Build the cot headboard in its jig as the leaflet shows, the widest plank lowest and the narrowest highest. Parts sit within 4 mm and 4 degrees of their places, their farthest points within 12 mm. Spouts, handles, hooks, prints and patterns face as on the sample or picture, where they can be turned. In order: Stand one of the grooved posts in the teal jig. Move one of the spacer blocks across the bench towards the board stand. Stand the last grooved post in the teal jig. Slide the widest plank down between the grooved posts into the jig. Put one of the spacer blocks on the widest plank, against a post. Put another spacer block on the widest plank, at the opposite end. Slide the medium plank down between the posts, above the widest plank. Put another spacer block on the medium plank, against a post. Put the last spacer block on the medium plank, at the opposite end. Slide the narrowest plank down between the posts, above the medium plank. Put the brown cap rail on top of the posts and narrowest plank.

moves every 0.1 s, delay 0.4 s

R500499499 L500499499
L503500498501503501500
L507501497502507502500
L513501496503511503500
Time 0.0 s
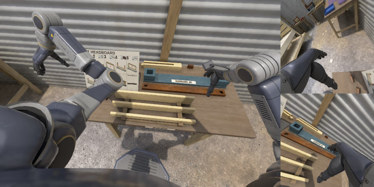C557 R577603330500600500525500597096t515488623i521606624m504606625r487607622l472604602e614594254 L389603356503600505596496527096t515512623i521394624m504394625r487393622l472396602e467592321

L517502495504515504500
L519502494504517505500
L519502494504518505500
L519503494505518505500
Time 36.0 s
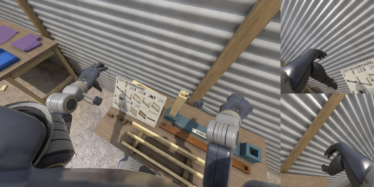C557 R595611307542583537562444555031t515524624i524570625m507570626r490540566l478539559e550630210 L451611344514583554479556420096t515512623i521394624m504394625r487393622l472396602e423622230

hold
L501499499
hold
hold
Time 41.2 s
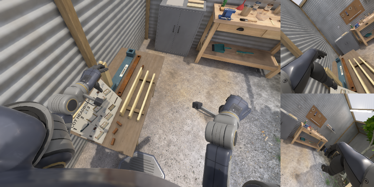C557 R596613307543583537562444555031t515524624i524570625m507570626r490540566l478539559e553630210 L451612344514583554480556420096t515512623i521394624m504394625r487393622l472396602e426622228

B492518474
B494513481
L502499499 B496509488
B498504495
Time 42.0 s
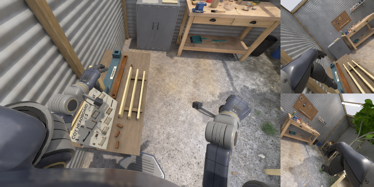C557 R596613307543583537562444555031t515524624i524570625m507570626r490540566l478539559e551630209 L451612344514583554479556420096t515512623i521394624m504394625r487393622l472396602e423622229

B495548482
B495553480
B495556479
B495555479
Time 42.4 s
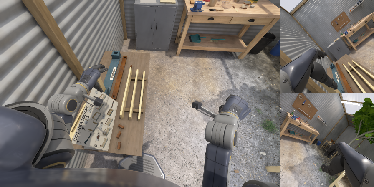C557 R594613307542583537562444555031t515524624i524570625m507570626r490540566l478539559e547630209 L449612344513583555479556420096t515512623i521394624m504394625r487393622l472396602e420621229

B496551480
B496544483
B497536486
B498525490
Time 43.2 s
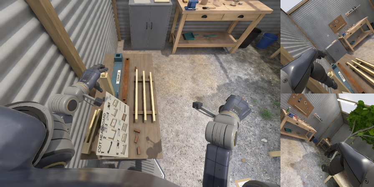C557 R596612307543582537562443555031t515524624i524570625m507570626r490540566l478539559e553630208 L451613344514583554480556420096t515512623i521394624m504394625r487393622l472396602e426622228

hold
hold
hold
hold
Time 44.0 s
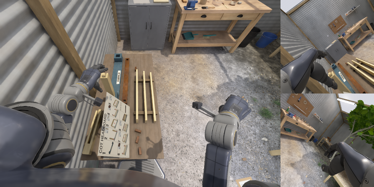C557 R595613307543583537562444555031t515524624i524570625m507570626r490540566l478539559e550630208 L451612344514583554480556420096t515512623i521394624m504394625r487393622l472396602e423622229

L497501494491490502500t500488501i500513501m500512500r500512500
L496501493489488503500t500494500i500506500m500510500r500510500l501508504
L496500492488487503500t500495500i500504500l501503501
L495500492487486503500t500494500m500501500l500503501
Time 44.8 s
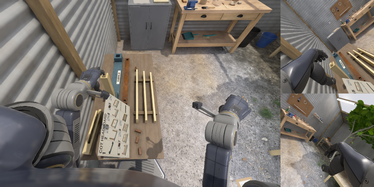C557 R595613307542583537562444555031t515524624i524570625m507570626r490540566l478539559e550630209 L448613340500592539496539408075t515499624i521408626m504409625r488409622l473408608e435629240

L494503491487487503500
L494503491487486503500m500499500
L492507492488486503500
L490512492489486502500
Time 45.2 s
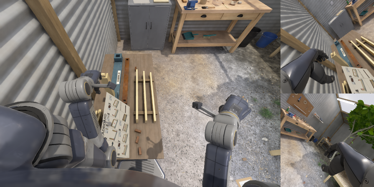C557 R595613307542583537562444555031t515524624i524570625m507570626r490540566l478539559e550630208 L446614336490598519514520403067t515493625i521411626m504411625r488409622l473411609e462632256

L488518491489484501500
L486523491490484500500
L483529491492484500500
L482535490494483499500
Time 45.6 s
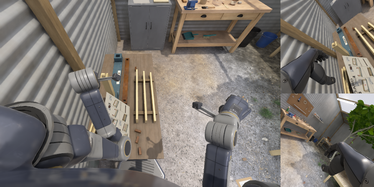C557 R595613307542583537562444555031t515524624i524570625m507570626r490540566l478539559e550630208 L443617332484599498533503406072t515497625i521410626m504410625r488409622l473411609e476628265

L480541490495483498500e475509478
L478545491497483498500
L478547492498484497500
L478547492500485497500
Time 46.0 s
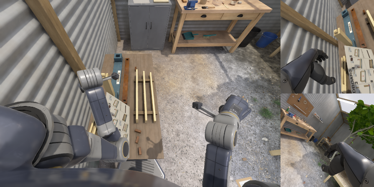C557 R595613307542583537562444555031t515524624i524570625m507570626r490540566l478539559e550630208 L436631327488597479558489420072t515497625i521410626m504410625r488409622l473411609e471630262

L478547492501485497500
L477547491500485497500
L478548491500484496500
L480548491500485497500
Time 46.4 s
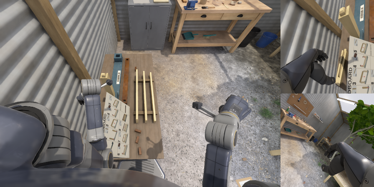C557 R595613307542583537562444555031t515524624i524570625m507570626r490540566l478539559e550630208 L427651323498596473576484436072t515497625i521410626m504410625r488409622l473411609e449633250

L480548491500485497500e495498492
L479548492501485497500e501500497
L478548492501486497500e509502502
L478546492500486498500e517504508
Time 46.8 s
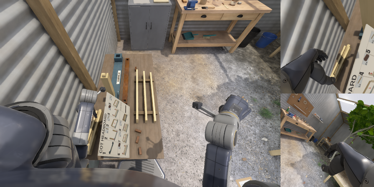C557 R595613307542583537562444555031t515524624i524570625m507570626r490540566l478539559e550630209 L418673320509596473587480456072t515497625i521410626m504410625r488409622l473411609e437630243

L482542493500487498500e522505514
L487539494500490498500e512503513
L490537496500492499500e489500509
L492537498501493500500e476497508
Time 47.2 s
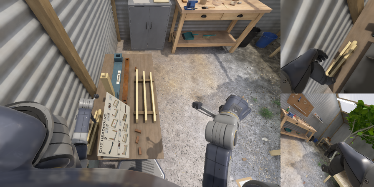C557 R595613307542583537562444555031t515524624i524570625m507570626r490540566l478539559e550630209 L409694316519595477594475476072t515497625i521410626m504410625r488409622l473411609e440631244

L494533499501495500500e477497509
L497524499501497499500
L499515499
L500506499500499500500
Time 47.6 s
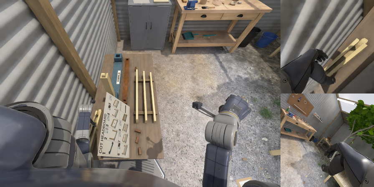C557 R595613307542583537562444555031t515524624i524570625m507570626r490540566l478539559e550630208 L405712314524595479596473489072t515497625i521410626m504410625r488409622l473411609e438631249

hold
hold
hold
hold
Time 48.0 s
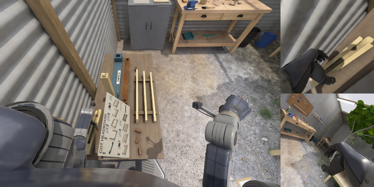C557 R595613307542583537562444555031t515524624i524570625m507570626r490540566l478539559e550630208 L404720314526595481596472492072t515497625i521410626m504410625r488409622l473411609e434630251

L502505497
L504511495500501501500
L504515496
L502517498t500497500i500503500m500504500r500504500l500503500
L499517499t500489500i500511500m500512500r500512500l500510500
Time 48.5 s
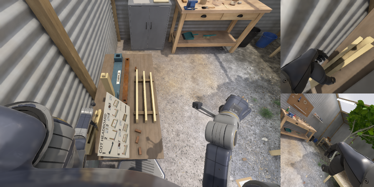C557 R595613307542583537562444555031t515524624i524570625m507570626r490540566l478539559e550630209 L404720314526595481596472493072t515497625i521410626m504410625r488409622l473411609e433630252

L499516499m500512500r500512500
L500512499t500490500i500511500m500512500r500512500l499506499
L501508499t500490500i500499500m500499500r500512500l499508499
L501504499t500495500m500498500r500512500l500511500
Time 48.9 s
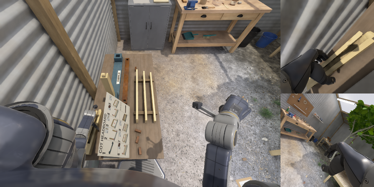C557 R595613307542583537562444555031t515524624i524570625m507570626r490540566l478539559e550630209 L405727313525595480596473492068t515495625i521412626m504412625r488411622l473414610e431630254

Lt501481496i500511498m500506498r500502499l500501500
Lt503460488i499524495m500514497r500503499
Lt506446476i499531491m500517495r501505498
Lr501509498
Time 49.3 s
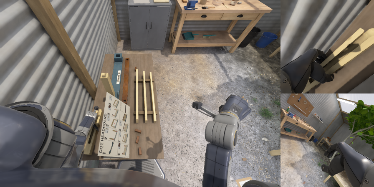C557 R595613307542583537562444555031t515524624i524570625m507570626r490540566l478539559e550630209 L405732313525595480596473492052t515486625i521419626m504420626r487426622l472428609e429629258

L500498499t506447475i500532490m501518495l500503500
L500488499501500499500
L500476498502501498500i499533490m501519495e519505480
L499467498503501498500e532507479
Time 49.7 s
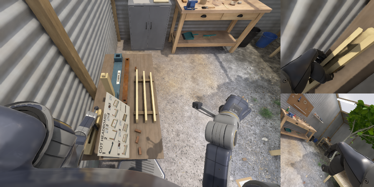C557 R595613307542583537562444555031t515524624i524570625m507570626r490540566l478539559e550630209 L405732313524595480596473492045t515483624i520422625m504423625r487425622l472425609e428629258

L500462497503501499500e541506485
L501461498502501499500e549505496
L501464501502501498500t501449476i501534490r501508498e563503515
L500468502503502499500e563498528
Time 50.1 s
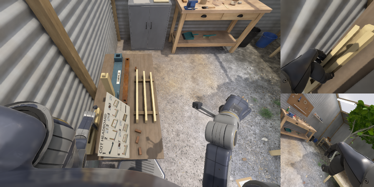C557 R596613307543583537562444555031t515524624i524570625m507570626r490540566l478539559e551630208 L406725312526595482595471490044t517482624i520422625m504423625r487426622l472428610e433630253

L499466503503502499500e546495524
L506464503503502498500e526495512
L509457510505503497500e514497505
L512453515506503496500
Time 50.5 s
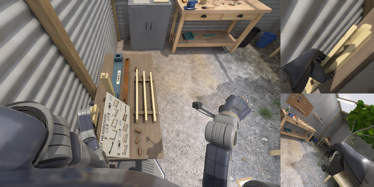C557 R595613307542583537562444555031t515524624i524570625m507570626r490540566l478539559e550630209 L405708314528595487594470486044t518482624i520422625m504423626r488426621l472428610e461632256

L512452517506503496500
L513452518506504495500t500449476m501519494
L513453518506504495500
L514454518507504496500
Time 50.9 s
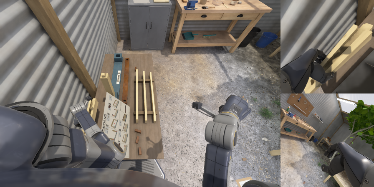C557 R595613307542583537562444555031t515524624i524570625m507570626r490540566l478539559e550630208 L409691318532594492592467481044t518482624i520422625m504423626r488426621l472428610e470631259

L514454518507504496500
L515453518507503495500
L516453517507503495500
L518455517506504496500
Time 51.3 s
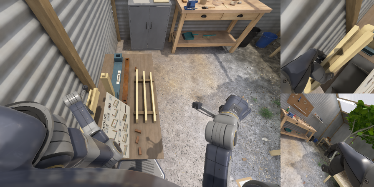C557 R595613307542583537562444555031t515524624i524570625m507570626r490540566l478539559e550630208 L415670327538593499589464472044t516482624i520422625m504423626r488425621l472428610e467631261

L521456517506504496500
L523457517507504495500
L526458516507504495500
L528460515507504496500e516484522
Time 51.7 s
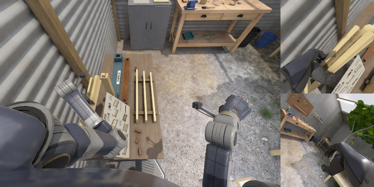C557 R595613307542583537562444555031t515524624i524570625m507570626r490540566l478539559e550630208 L422650336544590506585461464044t516482624i520422625m504423626r488425621l472428610e473627274

L531461515507504496500
L534463515507504495500
L535465514507503495500
L537467513507503495500
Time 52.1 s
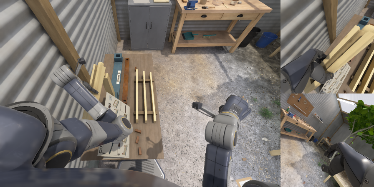C557 R595613307542583537562444555031t515524624i524570625m507570626r490540566l478539559e550629208 L433632344550586512580460455044t516482624i520422625m504423626r488425621l472428610e479621285

L538468512506504495500
L539469512506504495500
L539470512507504496500
L536473511506503496500t502448476m500520493r500508499l501503499
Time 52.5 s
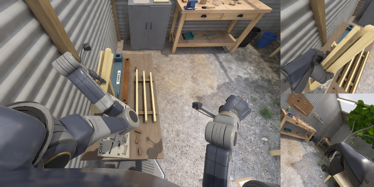C557 R595613307542583537562444555031t515524624i524570625m507570626r490540566l478539559e550629208 L449617351556581518575460447044t515482624i520422625m504423626r488425621l472428610e486615290

L531476509505503496500
L523481507504502497500
L515486504503501498500
L508492501502501499500
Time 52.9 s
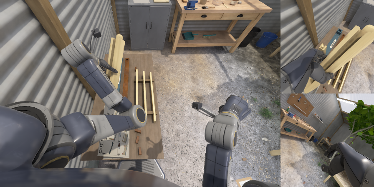C557 R595613307542583537562444555031t515524624i524570625m507570626r490540566l478539559e550629208 L466604357562575522569461439044t515482624i520422625m504423626r487425621l472428609e493609291

hold
hold
hold
Lr501509499l499502500
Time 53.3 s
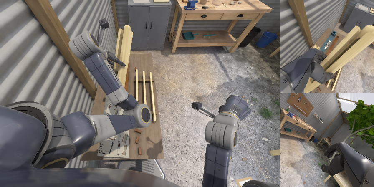C557 R595613307542583537562444555031t515524624i524570625m507570626r490540566l478539559e549629208 L474598360564573524567462436044t514482624i520422625m503423626r487425622l472428609e496607291

B500499500
B501492500
B502480500
Lr501510498l501500500 B503467500
B504456500
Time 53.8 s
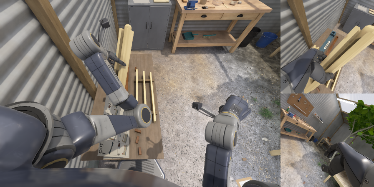C557 R595613307542583537562444555031t515524624i524570625m507570626r490540566l478539559e550629208 L474598360565573524566462435044t514482624i520422625m503423626r487425622l472429609e496607291

L509497497 B505449499
Ll500503500 B506445499
B506443500
B505445500
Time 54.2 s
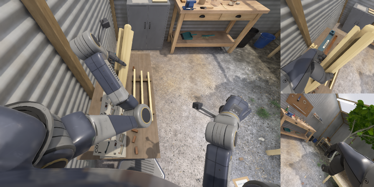C557 R597612306543582537562443555031t515524624i524570625m507570626r490540566l478539559e552629207 L475598359565572524566462435044t514482624i520422625m503423626r487425622l472428609e499607290

Lt504448476l500501500 B505450500
B504458500
B503467500
B502479499
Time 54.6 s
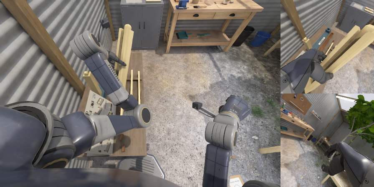C557 R595613307542583537562444555031t515524624i524570625m507570626r490540566l478539559e545629208 L474598360564573524566462435044t514482624i520422625m503423626r487425622l471429609e492607291

B502491500
B502497503
B504495509
B508489516
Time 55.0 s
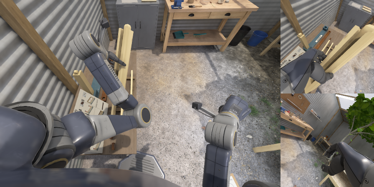C557 R594613307542583537562444555031t515524624i524570625m507570626r490540566l478539559e547629208 L473598360564573524567463435044t514482624i520422625m503423626r487425622l471428609e494607291

B512484523
B515479530
B518475536
B522471542
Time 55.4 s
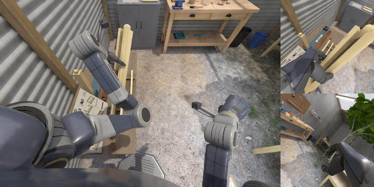C557 R595612307543582537561443555031t515524624i524570625m507570626r490540566l478539559e551629207 L474598360565572524566462436044t514482624i520422625m503423626r487425622l471428609e498607291

B525468548
B528465554
Li501533490m502521492r500510498 B530461559
B533458563
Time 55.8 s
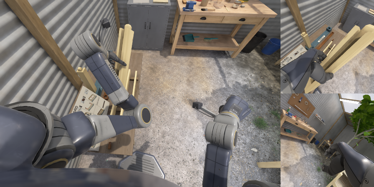C557 R595613307542583537562444555031t515524624i524570625m507570626r490540566l478539559e547630207 L474598360564573524566462435044t514482624i520422625m503423626r487425622l471428609e495607291

B536456567
B538453571
B540451575
B542449578
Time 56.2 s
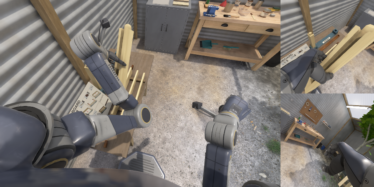C557 R595613307543583537562444555031t515524624i524570625m507570626r490540566l478539559e550630208 L474598360565572524566462435044t514482624i522423625m505423625r487425622l472428609e497607291

B543448580
B543447581
B544447583
B545446583
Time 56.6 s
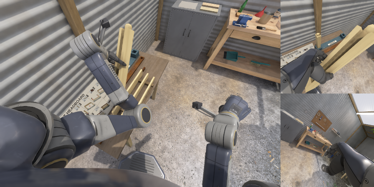C557 R595613307542583537562444555031t515524624i524570625m507570626r490540566l478539559e550630209 L474598360565573524566462435044t514483624i523423625m505423625r487425622l472428609e496607292

B545446583
B544446582
B544447581
Lt505448476i498531490m499520492l501502500 B543449580
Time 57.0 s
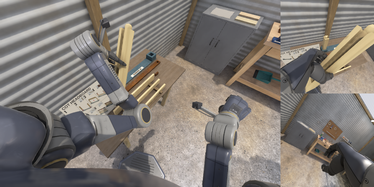C557 R595613307542583537562444555031t515524624i524570625m507570626r490540566l478539559e549630209 L474598360565573524566462435044t514483624i523423625m505423625r487425622l472428609e496607292

B541450577
B539452574
B537454571
B535456567
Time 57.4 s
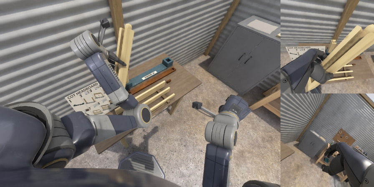C557 R595613307542583537562444555031t515524624i524570625m507570626r490540566l478539559e549630208 L474598360564573524566462435044t514483624i523423625m505424625r487425622l472428609e495607291

B533459562
Lt506447476l501502500 B530462557
B527465552
B524469547
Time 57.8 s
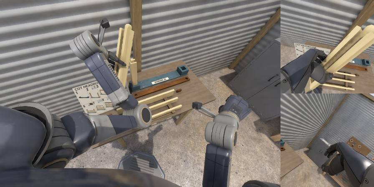C557 R595613307542583537562444555031t515524624i524570625m507570626r490540566l478539559e549629208 L474598360564573524566462435044t514483624i523423625m504424625r486425622l472428609e496607291

B521473541
B518477534
B514481528
B510486521
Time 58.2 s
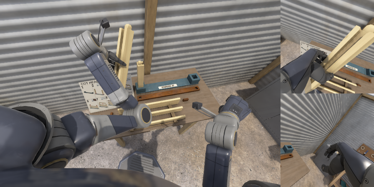C557 R595613307542583537562444555031t515524624i524570625m507570626r490540566l478539559e546629206 L474598360564573524566462435044t515483624i523423625m504424625r486426622l472429609e495607290

B507490514
B504495508
B503498500
B509499489
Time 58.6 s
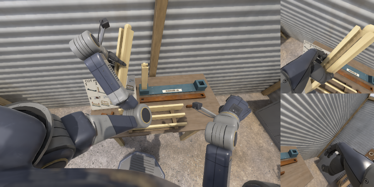C557 R595613306542583537562444555031t515524624i524570625m507570626r490540566l478539559e548629206 L474598359564573524566462436044t515483624i523423625m504424625r486426622l472429609e495607290

Li497532490m501519493r501509498 B519499477
B529498467
B537496457
B544494449
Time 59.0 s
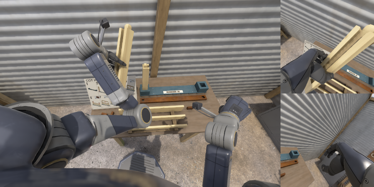C557 R595613307542583537562444555031t515524624i524570625m507570626r490540566l478539559e550629208 L474598359565573524566462435044t515483624i523423625m504424625r486426622l472429609e496607291

B549494443
B552494439
B553494438
B552493439
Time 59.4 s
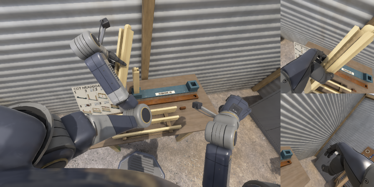C557 R596613307543582537562443555031t515524624i524570625m507570626r490540566l478539559e550630208 L474598360565572524566462435044t516483624i520423625m503424625r486426622l472429609e495607289

B549494441
B545494446
B539496454
B532497463
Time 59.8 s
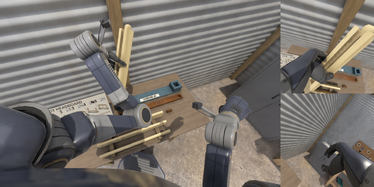C557 R595613307542583537562444555031t515524624i524570625m507570626r490540566l478539559e549629206 L474598360565573524566462436044t516483624i520423625m503424625r486426622l472429609e494607288

B523498473
B513499485
hold
hold
